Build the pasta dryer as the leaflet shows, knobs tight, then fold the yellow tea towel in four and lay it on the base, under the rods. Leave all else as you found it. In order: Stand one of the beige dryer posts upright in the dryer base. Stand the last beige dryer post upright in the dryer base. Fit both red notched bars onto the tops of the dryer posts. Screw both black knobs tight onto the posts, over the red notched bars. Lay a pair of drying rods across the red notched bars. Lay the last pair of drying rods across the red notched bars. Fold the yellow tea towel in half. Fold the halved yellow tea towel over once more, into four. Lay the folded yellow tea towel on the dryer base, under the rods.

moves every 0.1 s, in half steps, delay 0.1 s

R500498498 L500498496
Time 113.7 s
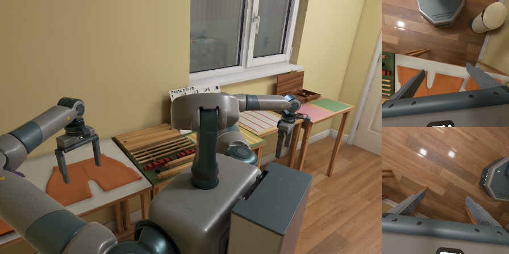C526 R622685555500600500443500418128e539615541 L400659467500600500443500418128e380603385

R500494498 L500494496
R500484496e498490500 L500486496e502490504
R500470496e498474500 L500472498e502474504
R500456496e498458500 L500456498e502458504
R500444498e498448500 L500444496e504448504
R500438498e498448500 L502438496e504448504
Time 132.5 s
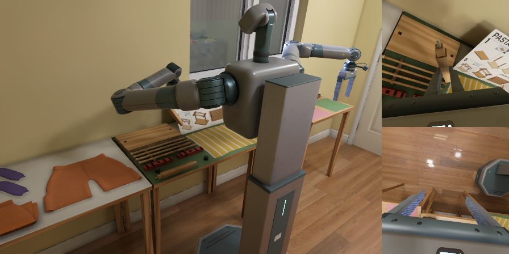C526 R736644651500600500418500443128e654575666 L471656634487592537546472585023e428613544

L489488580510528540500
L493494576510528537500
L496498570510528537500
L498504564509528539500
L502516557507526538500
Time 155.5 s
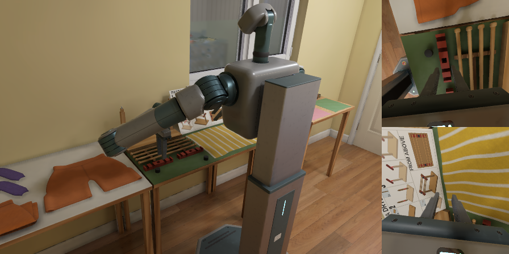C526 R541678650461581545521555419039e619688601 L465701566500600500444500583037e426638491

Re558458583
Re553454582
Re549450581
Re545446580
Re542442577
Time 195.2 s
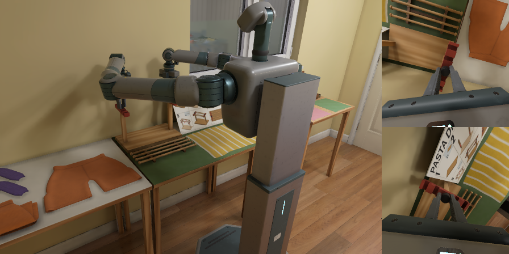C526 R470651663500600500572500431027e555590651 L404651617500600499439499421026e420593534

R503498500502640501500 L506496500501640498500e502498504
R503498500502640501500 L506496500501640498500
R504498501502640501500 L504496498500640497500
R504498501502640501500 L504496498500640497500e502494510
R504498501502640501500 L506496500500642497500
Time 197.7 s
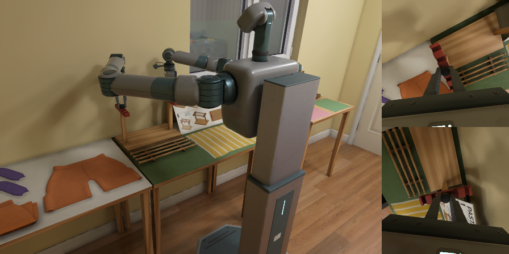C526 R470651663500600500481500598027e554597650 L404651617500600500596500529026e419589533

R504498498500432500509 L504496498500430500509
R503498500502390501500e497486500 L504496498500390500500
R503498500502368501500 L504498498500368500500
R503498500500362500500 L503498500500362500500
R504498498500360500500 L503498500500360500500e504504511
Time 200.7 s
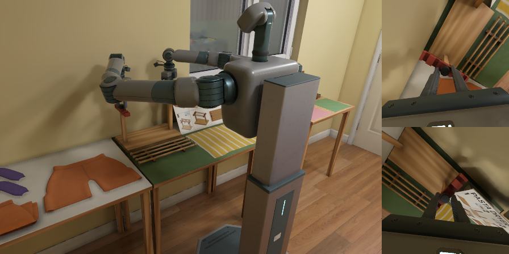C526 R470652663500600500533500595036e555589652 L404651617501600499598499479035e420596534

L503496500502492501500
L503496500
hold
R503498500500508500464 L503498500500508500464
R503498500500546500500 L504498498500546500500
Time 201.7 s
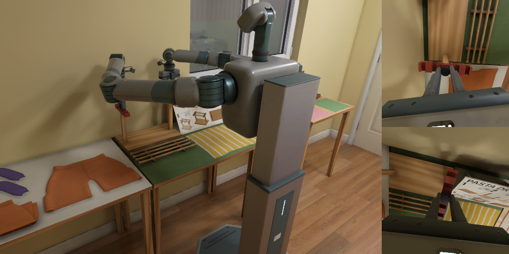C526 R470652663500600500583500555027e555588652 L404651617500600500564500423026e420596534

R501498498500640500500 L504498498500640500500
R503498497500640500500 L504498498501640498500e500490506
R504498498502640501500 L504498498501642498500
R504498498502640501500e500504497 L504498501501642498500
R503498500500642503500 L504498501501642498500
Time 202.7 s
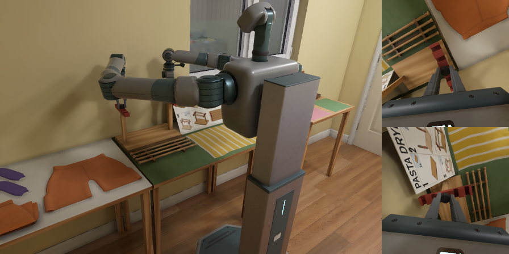C526 R470652663500600500507500400027e554591651 L404651617499600500402499482026e420593533

R504498501500640500500 L506498500500642497500
R504498501500640500500e492508494 L506498500500642497500
R503498500500640500500 L504498498500642497500
R504498498502640501500 L504498498498640499500
R504498498500640500500e492506494 L504498498498640499500e502492510
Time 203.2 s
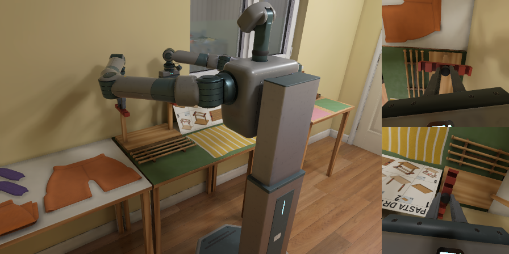C526 R470652663500600499417499444027e555593651 L404651617500600500435500576026e420592533

R504498498500640500500 L504498498498640499500
R503498500500642500500 L504498498498640499500
R503498500500642500500 L504498498498640499500
R503498500500640500500e491508492 L504498498498642499500
R504498498500640500500 L504498498498642499500
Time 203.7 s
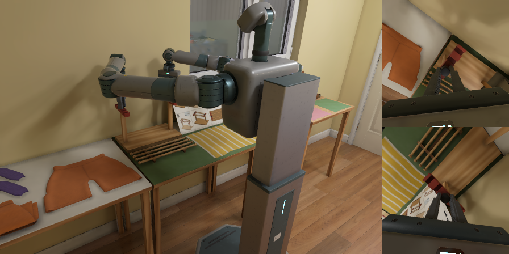C526 R470652663500600500410500543027e554595651 L404651617500600500533500595026e419590533

R504498498500640500500 L504498498498642499500e504494511
R504498498500634500500 L504498498498632499500
R504498498500594500500 L504498498501594498500
R504498498500550500500 L504496498501550498500
hold
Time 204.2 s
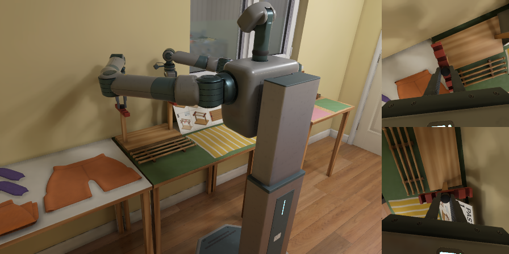C526 R470652663500600500478500597027e554597650 L404651617500600500595500533026e419589533

hold
hold
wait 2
R504498498500456500510 L504496498500456500510
R504498498500412500500 L504496498500412500500
R503496500500378500500e496482499 L503498500500378500500e507502511
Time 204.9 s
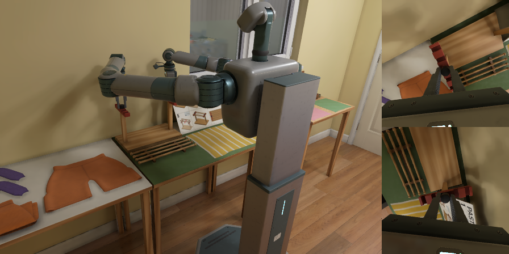C526 R470652663500600500476500597037e554597650 L404651617500600500594500534035e419590533

R503496500500370500500 L503498500500370500500
R503496500500368500500 L503498500500368500500
R504498498500366500500 L504496498500368500500
R504498498500366500500 L504498498500366500500e504506508
R504498498500366500500 L503496500500366500500
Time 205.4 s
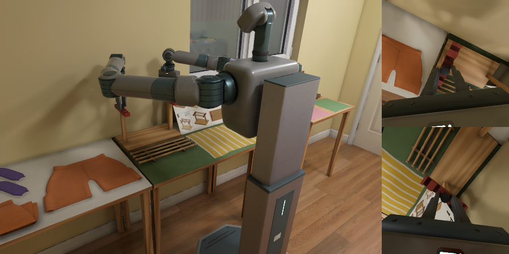C526 R470652663500600500408500538037e554595651 L404651617500600500529500596036e419590533

R504498498500366500500e497486497 L503498500500366500500
R504498498500366500500 L503498500500368500500
R504498498500368500500 L504498498499368502500
R503498500500368500500 L504498498499368502500e504504514
R503498500500368500500 L504498498499368502500
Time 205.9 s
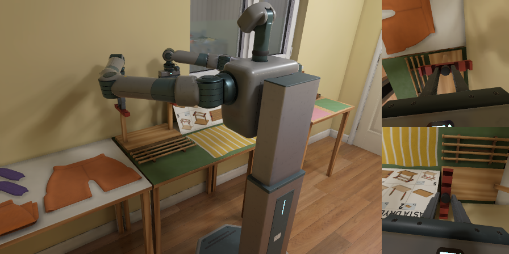C526 R470652663500600500418500443037e555593651 L404651617500600500436500577036e420592533

R503498500500366500500 L503496500500366500500
R504498498502366501500e498494499 L504496498500366500500
R504496498502366501500 L504498498500366500500
R506496500502366501500 L504498498500368500500e504504508
R504498498500366500500 L503496500500368500500
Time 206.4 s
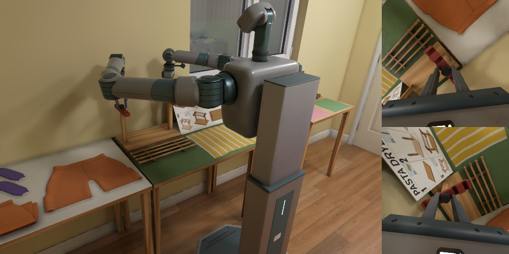C526 R470652663500600500502500400037e555591652 L404651617500600500401500488036e420593534

R504498498500366500500 L503496500499368502500
R503498500500368500500 L503498500499366502500
R503498500500368500500e493492496 L504498498500366500500e504504511
R503498500500368500500 L504498498500366500500
R504498498502366501500 L503496497500368500500
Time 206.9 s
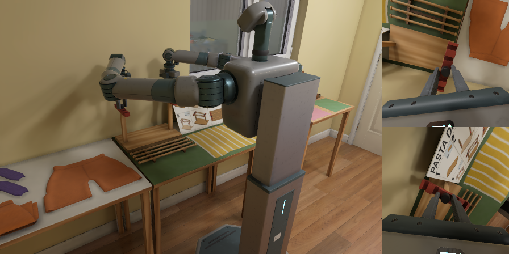C526 R470652663500600500585500447037e555590652 L404651617500600500455500411036e420594534

R504498498502366501500 L504496498500368500500
R504498498502366501500 L503498500500368500500
R503498500500374500500e492494494 L503498500499374502500e505506510
R504498498500410500500 L503498500499410502500
hold
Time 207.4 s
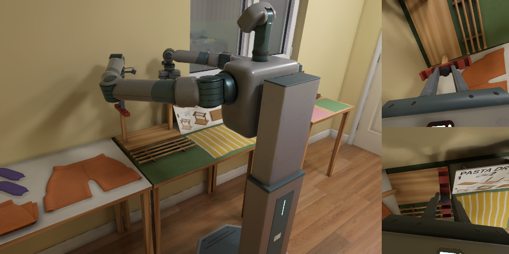C526 R470652663500600500591500541037e555589652 L404651617501600500549499413036e420596534

hold
hold
L504496498502500501500
R503498500500500500500
hold
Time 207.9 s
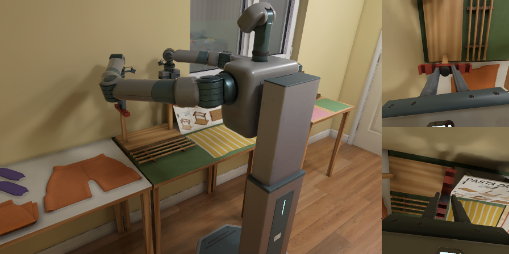C526 R470652663500600500581500559037e555588652 L404651617500600499566499425036e420595534

hold
L503498500
R504498498500524500463 L503498500500524500463
R504498498500566500500 L503498500500566500500
R504498498500606500500 L503498500500606500500
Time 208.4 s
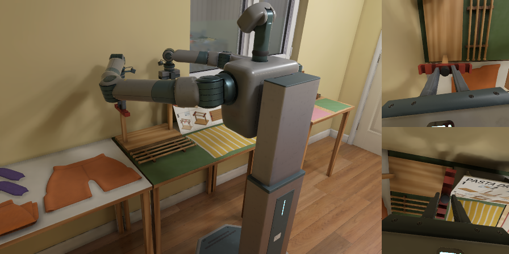C526 R470652663500600500582500557035e555588652 L404651617500600500564500423034e420595534

R504498498500628500500 L504498498500626500500e502494507
R504498498499634502500 L504498498500632500500
R503498500499636502500e495500496 L503498500500634500500
R503498500499636502500 L503498500500636500500
R503498500500636500500 L503498500500636497500
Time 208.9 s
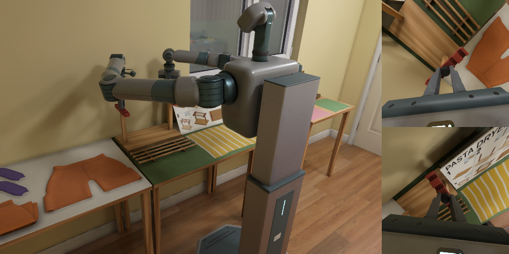C526 R470652663500600500596500473027e555590652 L404651617500600500482500402027e420594534

R503498500500636500500 L506498500501636498500e501490508
R503498500502636501500 L506498500501634498500
R504498498502634501500 L506498500501634498500
R504498498502634501500 L506498500500634497500
R503498500502636501500e494504495 L504498501500636497500
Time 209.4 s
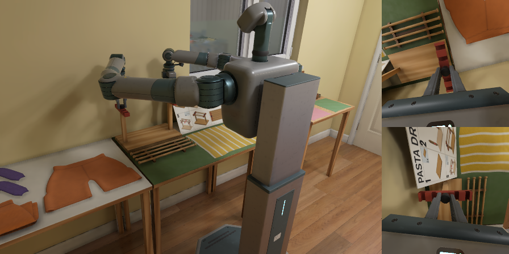C526 R470652663500600500528500404027e555591651 L404651617499600500408499462027e420592533

R503498500502636501500 L506498500500636497500
R503498500502636501500 L506498500500634497500
R503498500502636501500 L504498498500634497500e503496505
R503498500500636500500 L504498498500634497500
R504498501500636500500 L504498498500636497500
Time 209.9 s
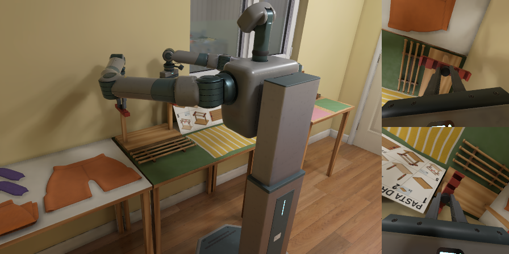C526 R470652663500600500434500425027e555593651 L404652617499600500418500557027e420592533

R503498500500636500500e492508494 L504498498500636500500e505494507
R504498498500638500500 L506498500500638500500
R504498498500614500500 L504498498500614500500
R504498498499574502500 L504498498500572500500
hold
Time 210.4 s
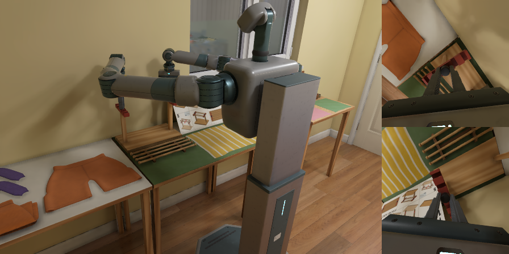C526 R470652663500600500401500510028e554594651 L404652617500600500500500600027e419591533

hold
R503498500502504501500
hold
hold
R503498500502494501500 L503498500500496500500
R503498500500486500500 L503498500500488500500
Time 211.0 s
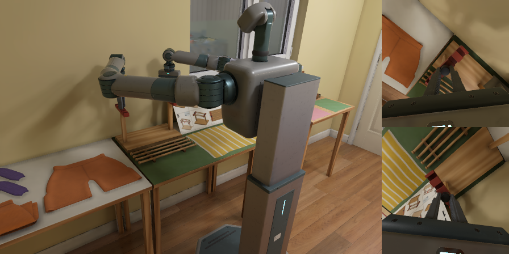C526 R470652663500600500403500524027e554595651 L404652617500600500513500599027e419591533

hold
L504496498500492500500
R501498498502496501500
hold
hold
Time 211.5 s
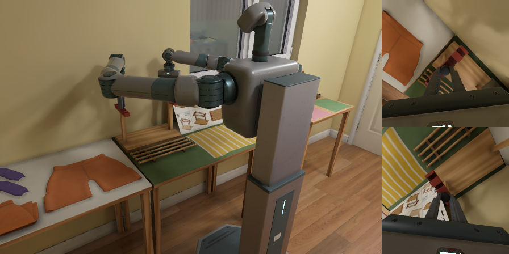C526 R470652663500600500402500518027e554595651 L404652617500600500507500600027e419591533

hold
R503498500500500503513 L503498500500500500513
hold
hold
hold
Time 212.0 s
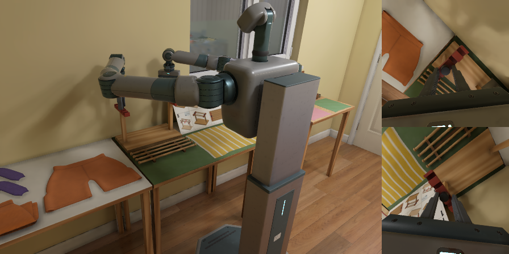C526 R470652663500600500402500518040e554595651 L404652617500600500507500600040e419591533

R504484498 L504490498
R504460498500498500500 L504480498
R508442491500488500500e493462499 L504462498
R514440478500474500500 L504448498500498500500
R524456460500462500497 L512446492502494501497
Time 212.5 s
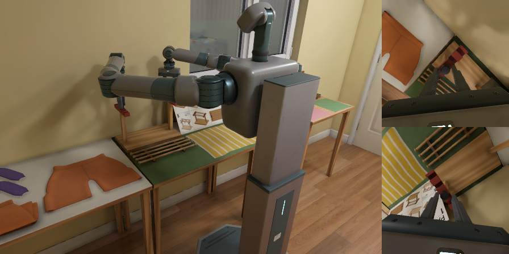C526 R470647663499600500401499516040e554592651 L404649617500600500507500600040e419590533

R532474443500456500500 L524456481503490503500
R537490432498454499497 L538472467503488503500e487488466
R538498425498452499500e522512514 L548484456503486503500
R539500423498452499500e522504514 L556494450504486501496
R540500422500452500500e524494515 L558500447504486501500
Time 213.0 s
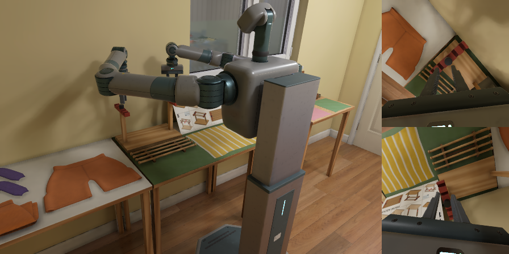C526 R475641651499600500401499485034e560591655 L409641613499600502501498600037e417586527

R540500422500452500496e517492511 L561502447504486501497
R540500422498452499500e512498508 L560500448503486500500
R539500423498452499500e509502505 L560500448503484500500
R539502423498452499500e510488506 L557504449503484500500
R539502423498452499495e506474505 L557512449504484501495
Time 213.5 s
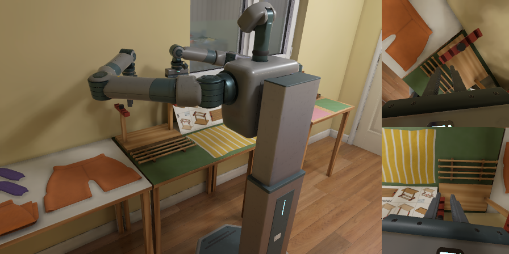C526 R482642636499600501411500454030e564590658 L420642603497600505491495599030e415587515

R539500423498452499500 L556522450504484501500
R538504427498452499500 L550532453504482501500
R536510433498452499500 L545542459504482501500
R532524441498452499500 L537552466504482501500
R527536450500452500500 L529562472504484501500
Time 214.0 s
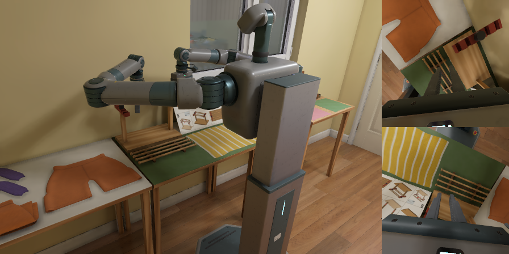C526 R491643619500600500436500423025e565587659 L432647592494599508477491597025e413591505

R522550461500452500497 L522568480506484500500
R516562472500452500500 L517572483506484500500
R514572480498452499500 L512572486504486501500
R513578485500452500500 L510572488504486501500
R512580486499452502500 L509572489504486501500
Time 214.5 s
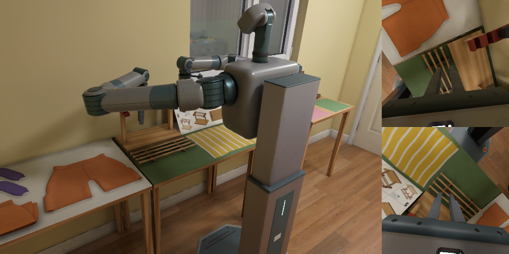C526 R495654611500600500468500405022e565594658 L436662587493599511466487593025e414598499

R510582488499452502500e507546495 L511574491507486501500
R510580488500452500500e507544495 L511574491506486502500
R510580488500452500500e505542494 L509574489506486502500
R512582486500452500500e504544493 L510574488504486501500
R510582488500452500500e504542493 L509572489506486500500
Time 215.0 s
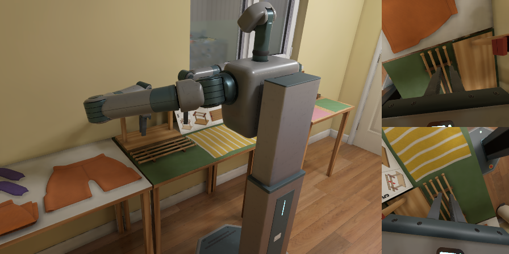C526 R497672608500600500503500400022e566604657 L438678585490599514456483588025e415605496

R510582488502452501500e502540491 L508570491506486500500
R510580488502452501500 L506566492504488501500
R509578489500454503500 L505558494504488501500
R508574491499456502500 L505548497504490501500
R508564494500462500500 L504538495504492501500
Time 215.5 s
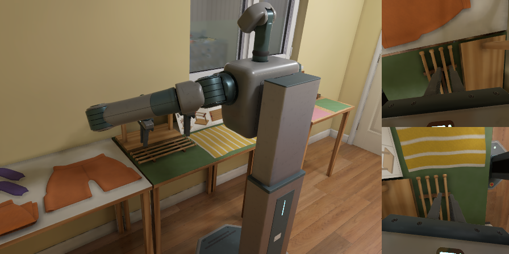C526 R498688606500600500535500406022e567613655 L439692583489598516449481583025e417612494

R503548497500472500500 L504528498
R503530497500482500500 L503518500502496501500
R501516498
L503502500
hold
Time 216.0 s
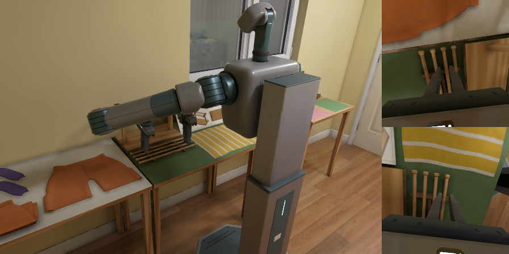C526 R498700605500600500556499417022e567618654 L439700583488598518444479580025e417616494

hold
R503520503502498501500 L496520505
R502544504 L492540509502502501500
R502558504 L491554513
R502552501 L494548510
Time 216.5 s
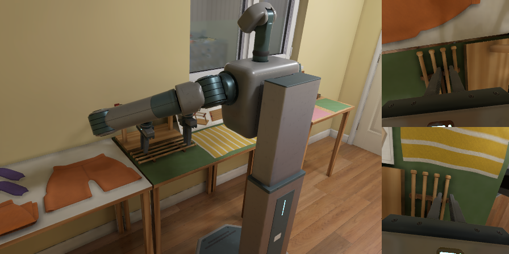C526 R498705605500600500557500418022e567620653 L438704584488598518445478580025e418617494

R503534500 L498532506
hold
L503502500501500498500
hold
hold
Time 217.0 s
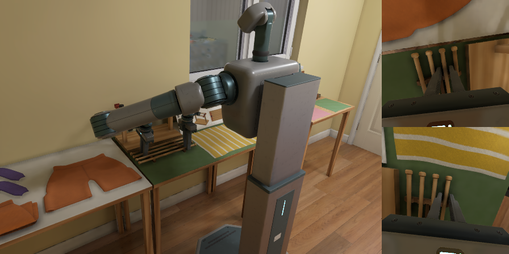C526 R498711605500600500557500418022e567624651 L437710585488598518445478581025e419620495

R502498501500500500478 L503498500500500500475
hold
hold
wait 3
R503478500 L503472500
R503456500 L502442501
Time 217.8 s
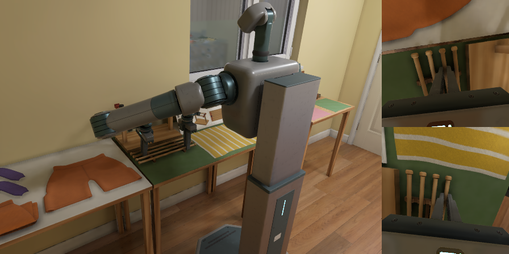C526 R498711605500600500557500418011e567624651 L437710585488598519445478580010e419620495

R500428503e496454515 L498406506e486454501
R496412507e493444518 L494384510
R490400515e493438518 L489372517
R485396521e491434516 L488370521
R484396525 L486368522
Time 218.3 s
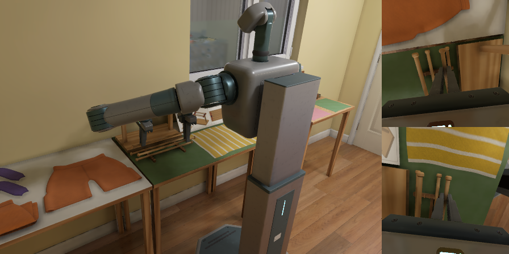C526 R497697607500600500557501418011e567615654 L436692587488597519445478580010e416612495

R482394527 L486368522
R482396527 L485368521
R480394527 L485368524
R480396527 L482370527
R481396528 L479376534
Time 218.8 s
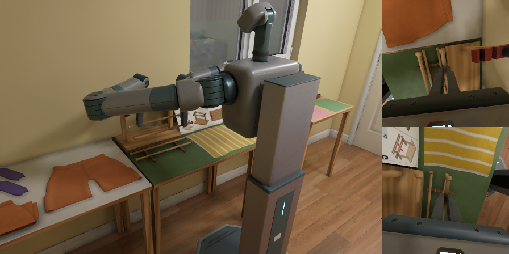C526 R493675613500600500557500418011e565601657 L432664592488598519445478581010e414600498

R478398532 L467390551e499450554
R475402539 L455410572
R467416551 L442440590
R458432564 L434466602
R449454575 L432484608
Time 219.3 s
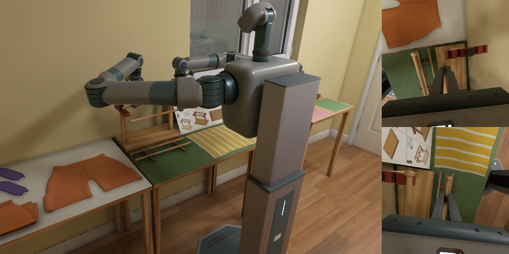C526 R487654620500600500557500418011e564588658 L424642604489598518445479581010e414590510

R444474584502502501500 L431494609
R445492587 L431498609
R445500587e467496480 L431502606e533494607
R450504581e467494474 L441516591502500504500e533500597
R456506570 L455532572e530508578
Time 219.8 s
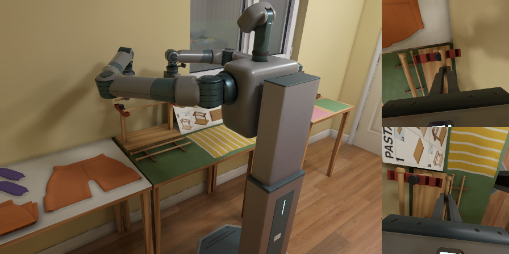C526 R475648638501600500556499417011e559585655 L408641627490598518445480581010e419589531

R467506554 L472544545e521516552
R478502539 L485544524
R489500522 L495530509
hold
L503502500
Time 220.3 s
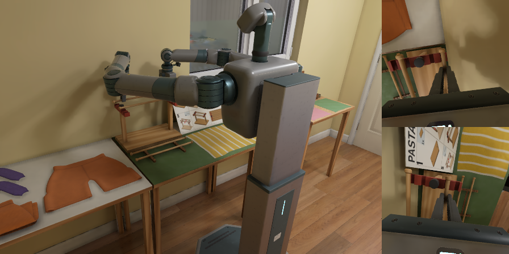C526 R468649649500600500556500417011e554584651 L401649637488598518445478581010e422591541

hold
hold
hold
R503504497 L501500498501502498500
R503512497497502500500 L501504498
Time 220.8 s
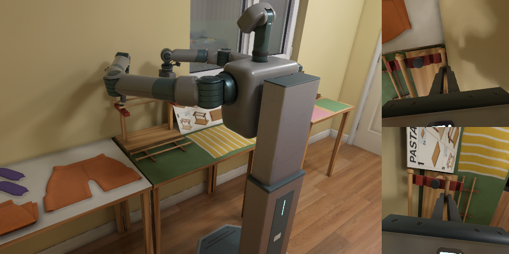C526 R468649650500600501556501417011e554584651 L401649637488598518445478581010e422591541

R503518497 L501512498
R503522497 L503518500
R503524497 L503524500
R504526498 L504524498
R504518498 L504516498
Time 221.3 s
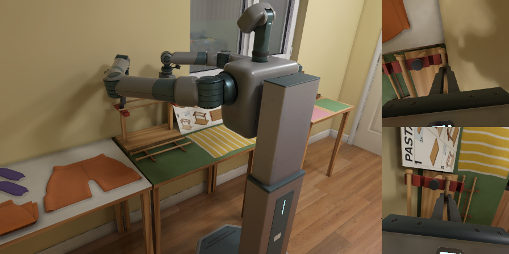C526 R467654649500600499556499417011e553587651 L401653637489598519446478581010e422593540

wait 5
R503500500
R503498500
hold
hold
hold
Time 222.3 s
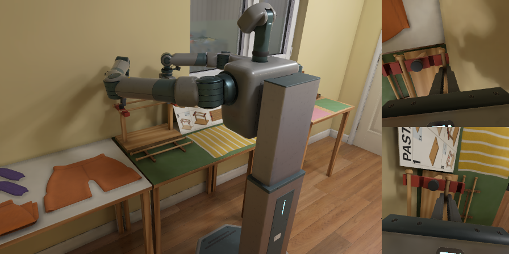C526 R467656649500600499556499417011e553589650 L401655637488598519446478581010e422595540

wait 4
R503498500500500500511 L503500500500500500512
hold
hold
R504498498 L504496498
R504492498 L505490497
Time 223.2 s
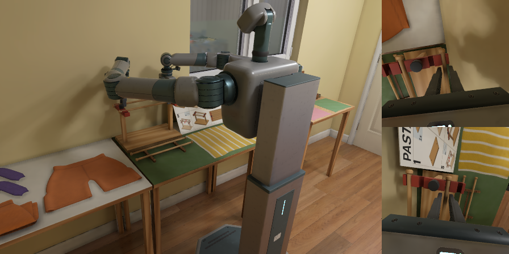C526 R467656649500600499556499417022e553589650 L401655637489598519446478581022e422595540

R504474498 L506468492
R505454497 L513446485
R514440483 L527434465
R527438465 L542440441
R546458440 L557462417
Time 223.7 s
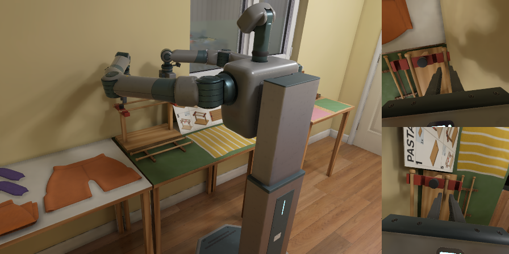C526 R468649648500600499556499417022e554586651 L404647634488597519446478581022e421592538

R560480420e536496525 L569482401
R568498408e540504527 L575496393
R570510405e536508523 L578504390
R569526406 L578510393e485510416
R563546414 L577522394e487510416
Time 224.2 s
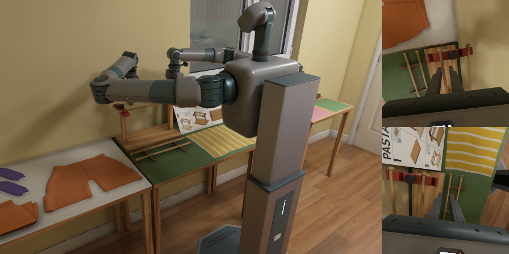C526 R481646631499600500556501417022e561583656 L418644613488597520446477581022e415591518

R552568426498498499500 L569544404497500497500
R544590443 L560572414
R532602459 L546596437
R523610470 L533614458498498499500
R518614476 L522624474
